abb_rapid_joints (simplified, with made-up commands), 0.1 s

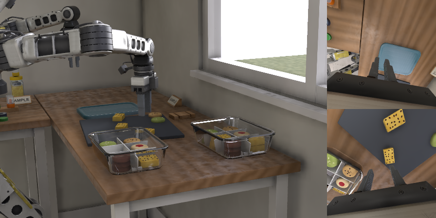R joints 104 55 -112 98 -83 79 90, 459 -284 885, 0 0 -100, 75 66 0, 47. L joints 95 59 -80 107 96 -103 -50, 420 272 982, 0 0 -100, 99 -15 0, 15. Torso joints 352. Base. Camera -290 -1747 1268, 48 85 -22, 87 -49 -3
T_ROB_R: MoveAbsJ [104.5,54.7,-111.6,97.9,-82.9,79.5,90.0], v10, fine, tool0;
T_ROB_R: g_MoveTo 46.5;
T_ROB_L: MoveAbsJ [94.9,59.1,-79.8,106.5,96.3,-103.0,-50.0], v10, fine, tool0;
T_ROB_L: g_MoveTo 15.1;
Set_torso [351.8];
Set_base [0.0,0.0,0.0];

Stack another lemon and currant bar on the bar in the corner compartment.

T_ROB_R: MoveAbsJ [101.4,49.6,-111.4,95.0,-83.5,77.0,93.8], v300, fine, tool0;
